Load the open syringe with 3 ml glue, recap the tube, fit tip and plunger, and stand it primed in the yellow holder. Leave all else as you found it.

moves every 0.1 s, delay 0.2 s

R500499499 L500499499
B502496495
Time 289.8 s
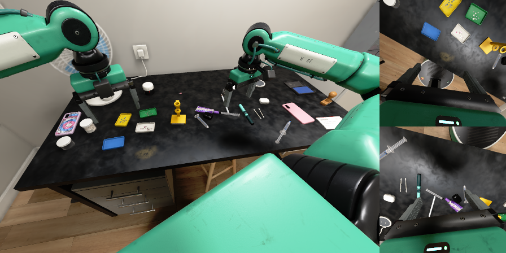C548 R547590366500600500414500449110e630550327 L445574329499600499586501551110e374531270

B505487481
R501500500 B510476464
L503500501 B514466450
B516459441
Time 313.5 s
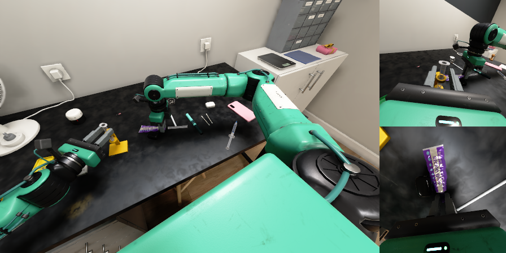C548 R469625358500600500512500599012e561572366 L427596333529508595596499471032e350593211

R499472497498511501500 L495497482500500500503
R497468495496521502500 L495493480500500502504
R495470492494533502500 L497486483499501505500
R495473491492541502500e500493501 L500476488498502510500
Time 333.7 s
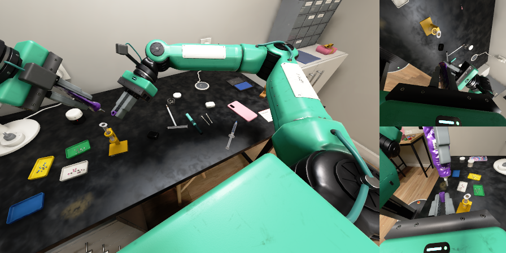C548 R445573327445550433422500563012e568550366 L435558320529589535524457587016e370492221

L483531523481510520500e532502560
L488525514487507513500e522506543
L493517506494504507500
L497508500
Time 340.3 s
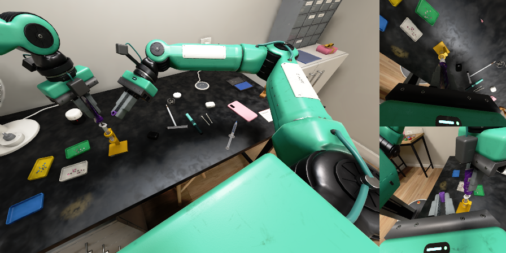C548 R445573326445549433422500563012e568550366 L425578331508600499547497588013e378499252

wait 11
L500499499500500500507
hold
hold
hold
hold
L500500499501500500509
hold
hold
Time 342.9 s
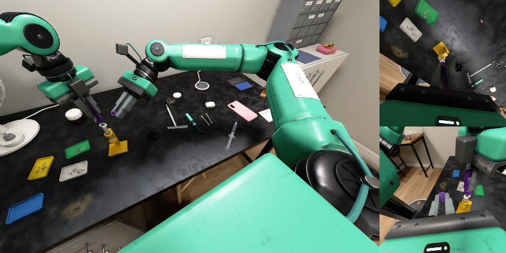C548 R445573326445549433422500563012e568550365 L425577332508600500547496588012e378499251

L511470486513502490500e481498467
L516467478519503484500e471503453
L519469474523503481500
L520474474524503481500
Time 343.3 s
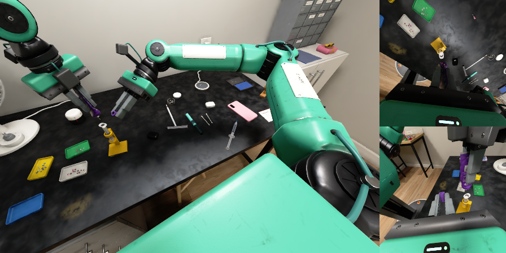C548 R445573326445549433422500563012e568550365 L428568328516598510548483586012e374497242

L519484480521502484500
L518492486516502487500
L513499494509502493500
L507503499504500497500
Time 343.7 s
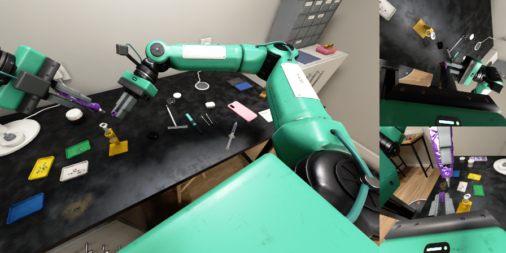C548 R445573327445549433422500563012e568551366 L437558318543580542540441570012e359507219

L504502500501500499500
hold
hold
hold
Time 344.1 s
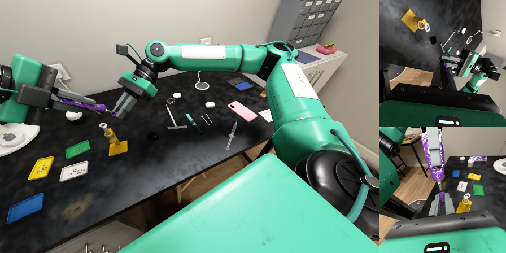C548 R445573327445549433422500563012e568551366 L440559317548575546538435566012e358508218

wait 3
L500501500
L500504501499501500500
L501506503
L503508504
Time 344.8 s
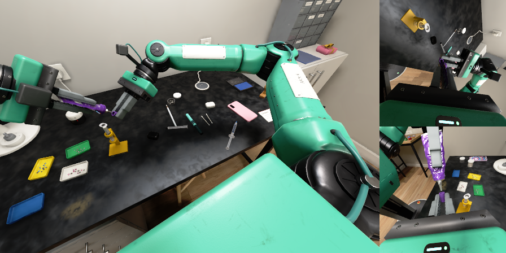C548 R445573327445549433422500563012e568551366 L440559318548575546538435566012e358508218

L504507503e503499508
L504505502500500500500e503499507
Le502500505
L501500499
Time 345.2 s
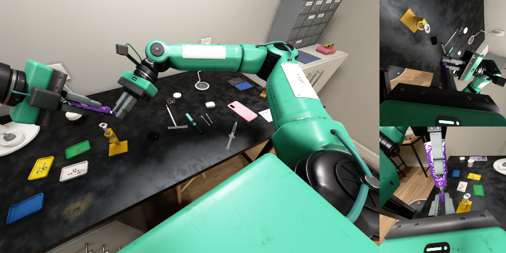C548 R445573327445549433422500563012e568550366 L441562319548575545539436566012e358508221

hold
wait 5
L501499499499500499500
L501500500
L501501501
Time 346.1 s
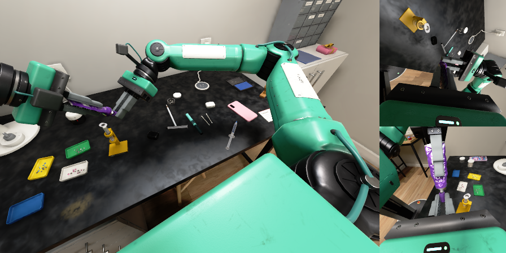C548 R445573327445549433422500563012e568550366 L441563320548575545538436566012e359508222

L502501500
L503501500
L501499499
hold
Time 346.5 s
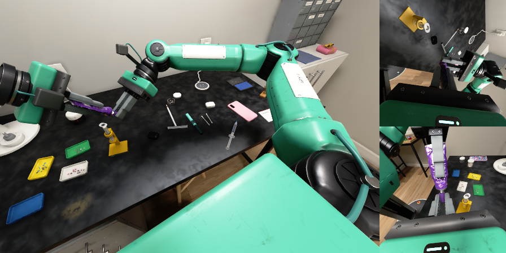C548 R445573327445550433422500563012e568550366 L441563320549575544538436567012e359508222

L500499499
hold
hold
hold
L501499499
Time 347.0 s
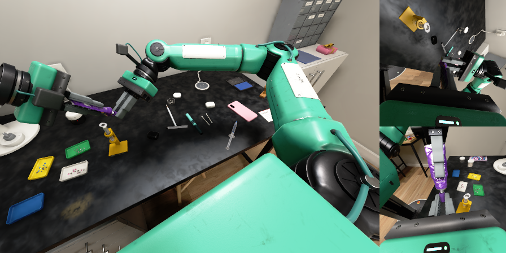C548 R445573327445549433422500563012e568550366 L441563320549575544538436567012e358508222

L501498498501501500500
hold
L501500499
L502501500
L502502501
L502502501500500501500
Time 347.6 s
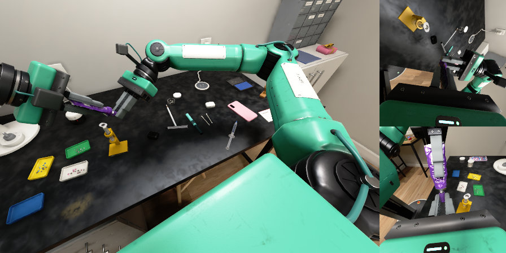C548 R445573327445549433422500563012e568550366 L442563320549575544538436566012e358509223

L502501500
L500498499500500500500
hold
hold
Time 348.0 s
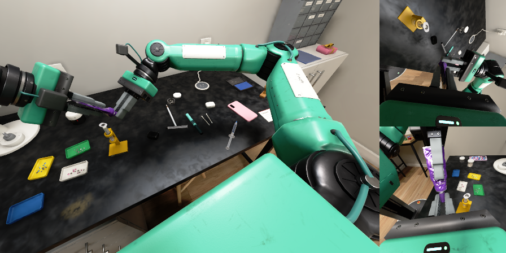C548 R445573327445550433423500563012e568550366 L442564320549575544539436566012e359508223

hold
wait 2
L500499499505508505500
L500500499511518511500
L500500499516528517500
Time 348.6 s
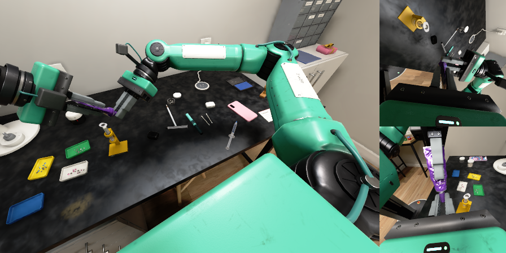C548 R445573327445549433423500563012e568550366 L442563320549575544539436566012e359509223

L500499499520535521500e494516509
L501499500522539523500
L501499500523540523500e496514510
L501500499523539523500
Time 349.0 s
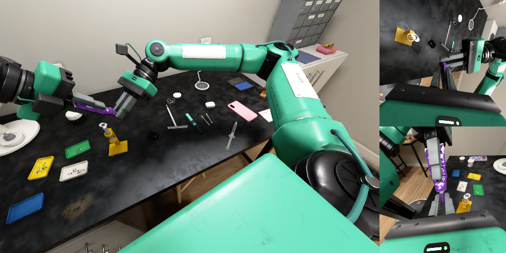C548 R445573327445550433423500563012e568550366 L442564320548578541578441520012e356516227

L501500499523539523500
L501499499522540523500e498512509
L501499499522540523500
L501500499523539523500e499509507
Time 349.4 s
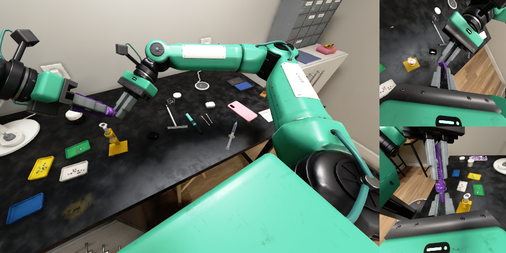C548 R445573327445550433423500563012e568550366 L442563320545580539584476452012e354521231

L501500499523540523500
L501500499522539523500
L501500499522540524500e499508506
L501500499523539524500
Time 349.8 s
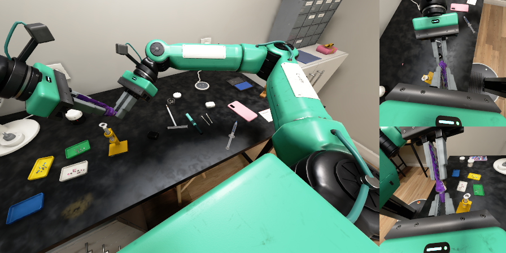C548 R445573327445550433422500563012e568550366 L442563320542581540548518414012e354524232

L501500499522538522500e498508502
L500500499518531518500
L500499499512522513500
L500499499507512507500
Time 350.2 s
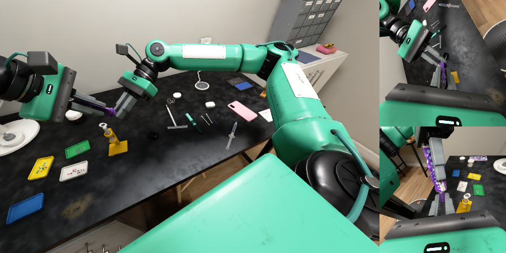C548 R445573327445550433422500563012e568550366 L443564320539581544481553418012e353527234

L500498499
L500498498
hold
hold
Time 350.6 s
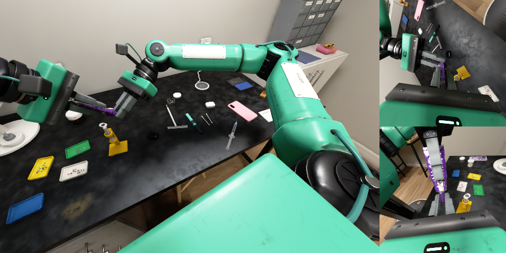C548 R445573326445550433423500563012e568550366 L442563320539580545459559431012e352529233

hold
L500499499500500500540
hold
hold
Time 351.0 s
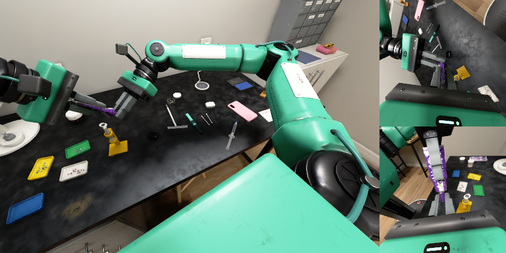C548 R445573326445549433422500563012e568550366 L442563320539580545459559431026e352529233

hold
L501499499498496497500
L501500499494488491500
L500500499489478484500e500499497
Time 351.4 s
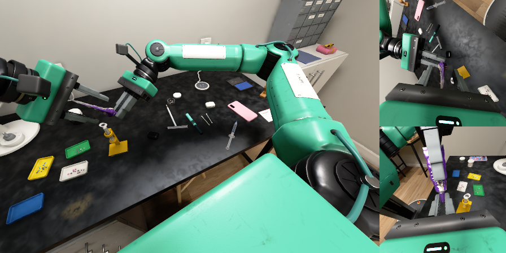C548 R445573327445549433422500563012e568550366 L442563320539580545460559430052e352529233

L500500499483468478500
L501500499480463476500
L501500500479461475500e501493496
L500499500478461475500
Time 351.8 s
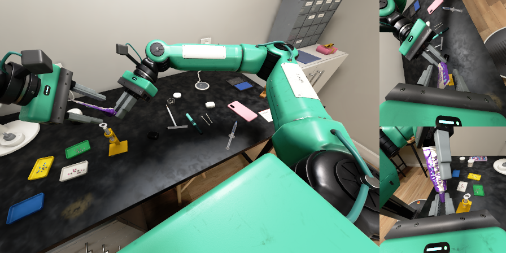C548 R445573327445549433422500563012e568550366 L442564320542579545514543411052e352528231

L500499499478461476500
L500499499478460477500e504488497
L501499499478461477500
L501499499478460476500e504487497
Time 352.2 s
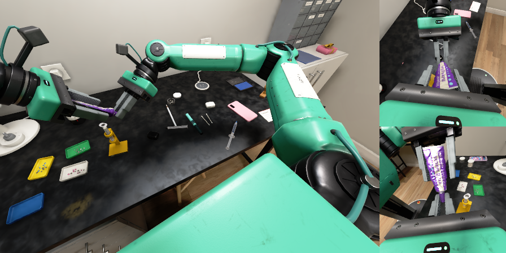C548 R445573326445549433422500563012e568550366 L442564320544578545567505426052e353525230

L500499499477460476500
L501499499477461476500e505486497
L501499499478461477500
L501499499478460477500
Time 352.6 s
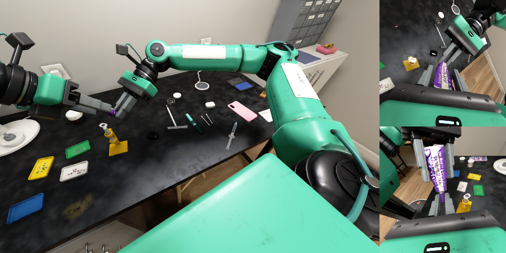C548 R445573327445549433422500563012e568551366 L442564320544578545590459484052e354519228

L501499499478460476500e506486496
L500499499480465479500
L500499499485473484500
L501499499491483490500
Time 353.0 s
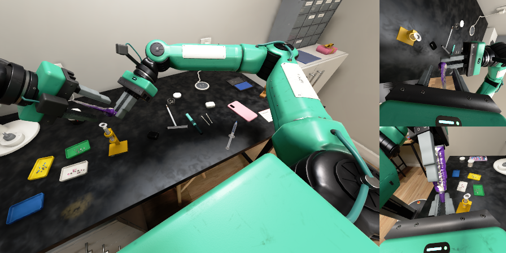C548 R445573327445549433422500563012e568550366 L442564320544578545561438549052e357512226

L501499499496493495500
hold
hold
hold
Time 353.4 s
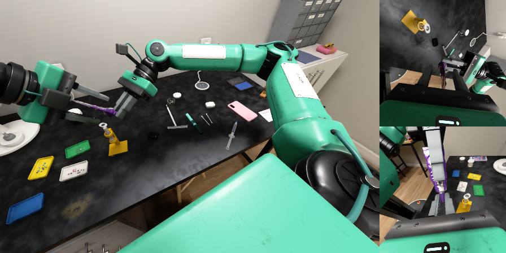C548 R445573327445549433422500563012e568550366 L442564320544578545540438568052e358509225

L500499499500500501460
L500499499500500501460
L501499499500500500460
L501500499500500500478
hold
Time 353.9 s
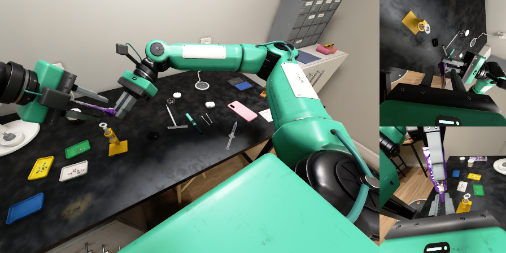C548 R445573327445549433422500563012e568550366 L442563320543578545540439568020e359509225

hold
L500499499503504502500
L500499499508513507500e498504501
L500499499513523514500
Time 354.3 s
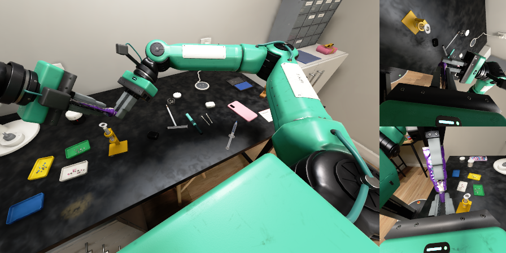C548 R445573327445549433422500563012e568550366 L442564320543578545540439568011e359509225

L501499499518532520500
L501500499521538523500
L500500499522539523500e493517506
L500500499522539523500
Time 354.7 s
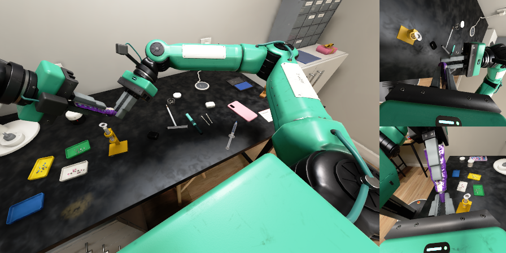C548 R445573327445550433422500563012e568550366 L442564320543578545570440537011e357513226

L501500499522539523500e495515505
L501500499522539523500
L501499499523540524500e496514505
L500499499523540524500
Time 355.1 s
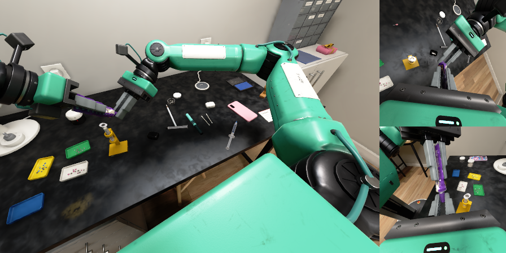C548 R445573326445550433422500563012e568550366 L442564320543578545590467470011e354520228

L500500499522539523500e496512504
L500500499522540523500
L501500499523540524500
L501500499523540524500e498511505
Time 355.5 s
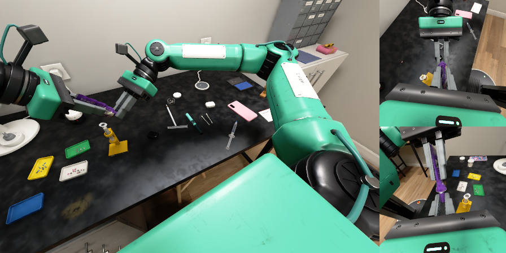C548 R445573326445550433422500563012e568550366 L442564320544578545557515419011e353525230

L500500499522539524500
L501500499520534521500
L501500499515527516500e499506503
L500500499510518510540
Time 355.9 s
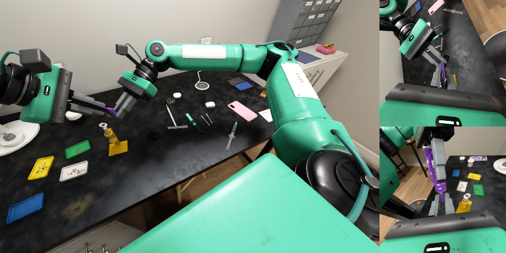C548 R445573326445550433422500563012e568550366 L442564320543578545491553416011e351530232

L500499500505507504540
L501499499501501501529
L501499499
hold
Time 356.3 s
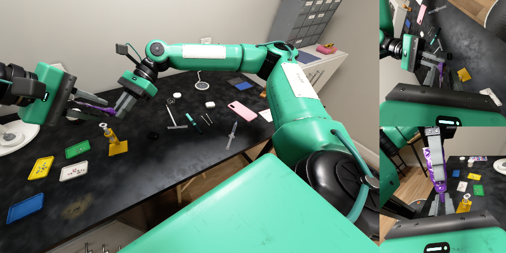C548 R445573326445550433422500563012e568550366 L442564320544578545460562432045e351532232

hold
L501499499498495497500
L501499499493487492500
L500499499487478487500
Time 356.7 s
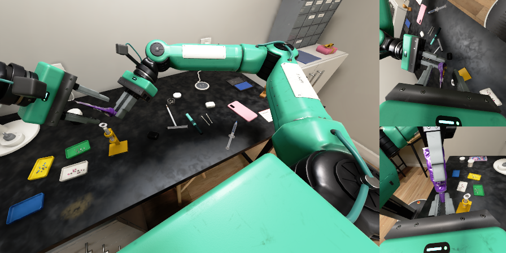C548 R445573327445549433422500563012e568550366 L442564320543578545461561431052e351532233

L500499499482468481500e502492498
L501499499479462478500
L501499499478461477500e502490497
L500499499478461476500
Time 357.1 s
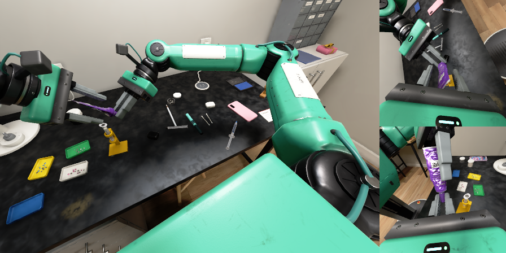C548 R445573326445549433422500563012e568550366 L442564320543578545506548412052e352530232

L500499499478460476500e503489496
L500499499478461477500
L501498499477460476500
L501499499478460476500e504489498
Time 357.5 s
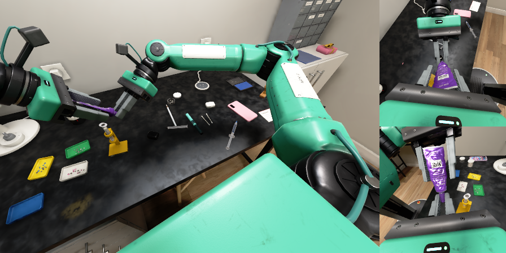C548 R445573326445549433422500563012e568550366 L442564320544578545567505426052e353525230

L501500499478460477500
L501499499478461477500e505486497
L500499499477461476500
L500499499478461476500e506486496
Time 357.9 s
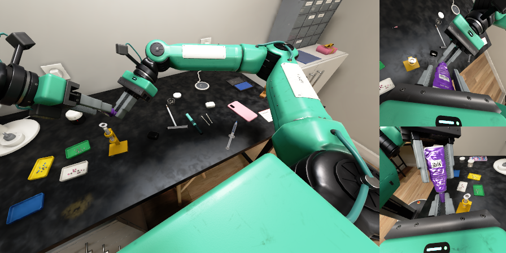C548 R445573326445549433422500563012e568550366 L443564320543578545589455492052e355518228

L501499499478460476500
L501498499480465479500
L501499499485473484500
L500500499491483490500e505491499
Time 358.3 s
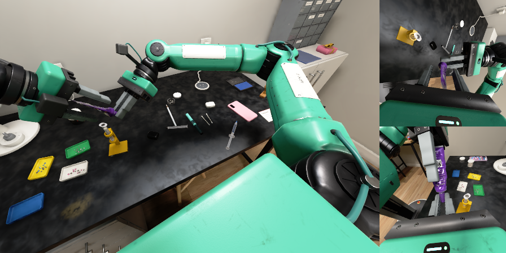C548 R445573327445549433422500563012e568550366 L443564320544578545560438549052e357513226

L500499499496493496500
hold
hold
L501499499501501500460
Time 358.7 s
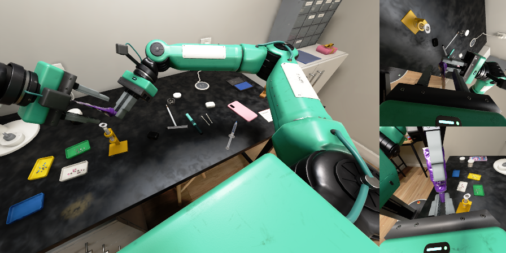C548 R445573327445549433422500563012e568550366 L442564320544578545540439568052e359509225

L501499499501500500460
L500499499500500500467
hold
hold
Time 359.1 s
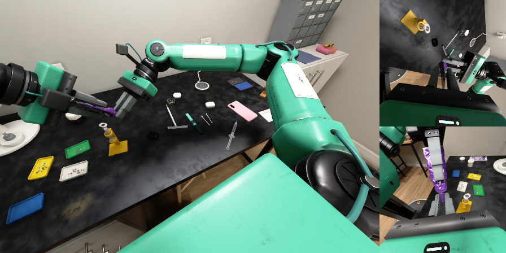C548 R445573327445549433422500563012e568550366 L443564320544578545540438568012e359509225

hold
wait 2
L501500499510518511500
L501500499520535522500
L500500499523541525500e493517506
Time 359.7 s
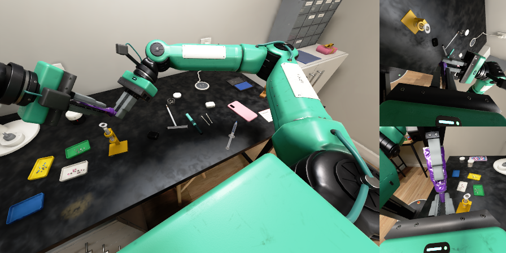C548 R445573327445549433423500563012e568550366 L442564320544578545544438565011e359509225

L500500499524542525500
L501499499524542524500
L501499499524542525500e495515506
L500500500523541525500
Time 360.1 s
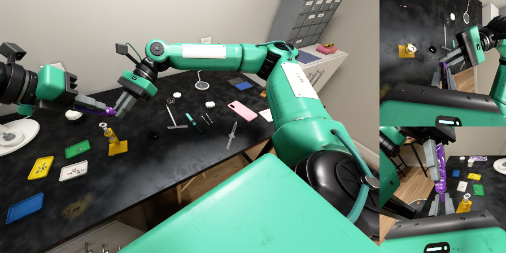C548 R445573327445550433422500563012e568550366 L442564320543578545587451500011e355516227

L501500499524542525500e496513506
L501500499524542525500
L500500499524542525500
L500500499523542525500e497514505
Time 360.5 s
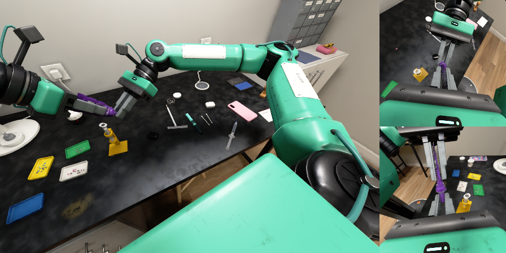C548 R445573327445550433422500563012e568550366 L443564320543578545570502429011e353524230

L500500500523542525500
L501499499524542525500e498511505
L501499499523540523500
L501500499518531518500
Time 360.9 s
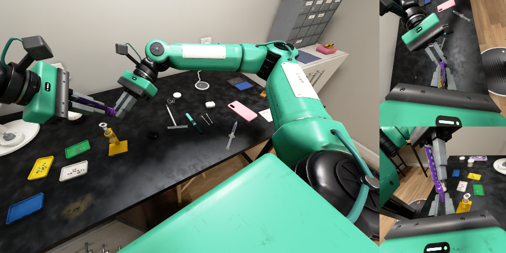C548 R445573327445550433422500563012e568550366 L442564320544578544514543411011e352529231

L501500499512520512500
L501500499509516510500e499503501
L501500499509515509500
L501499499509515509500
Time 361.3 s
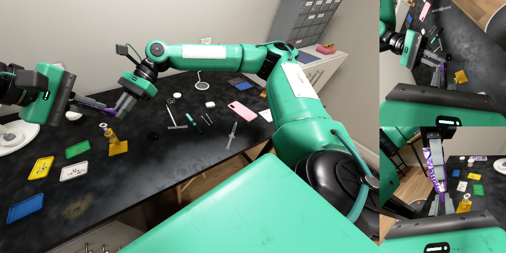C548 R445573326445550433422500563012e568550366 L443564320544578545466560428011e351533233

L500499499508514508500
L500500499505508505500
hold
hold
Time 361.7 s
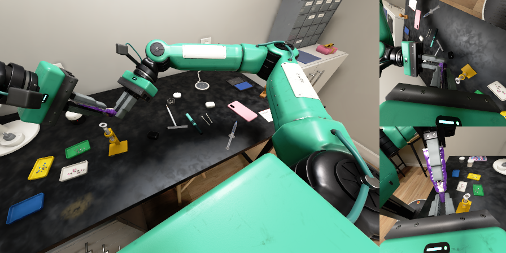C548 R445573327445550433423499563012e568550366 L442564320544578545445563445012e351534233

L501500499500501500526
hold
hold
hold
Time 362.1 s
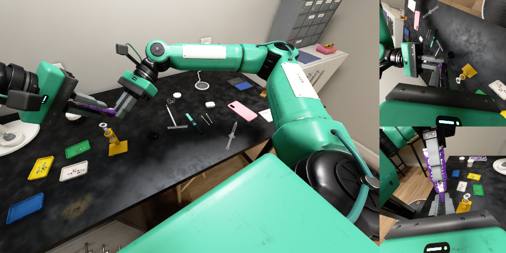C548 R445573327445550433423500563012e568550366 L443564320544578545444563446028e351534233

L500498499
L499496498
L497493496
L495488493e499495492
R500499499501500501500 L493484490500500500503
